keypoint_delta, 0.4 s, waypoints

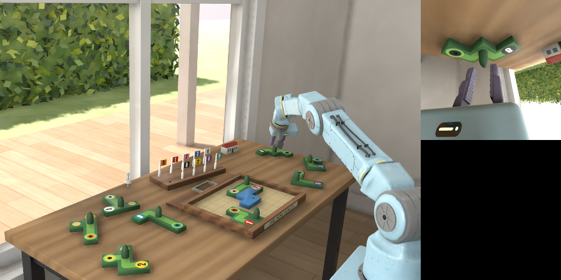R 276 567 1734, -10 87 49, -98 0 -20, 27. Base. Camera 1407, 2 31 95, 100 -5 0

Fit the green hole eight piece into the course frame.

R501528507 B500500500
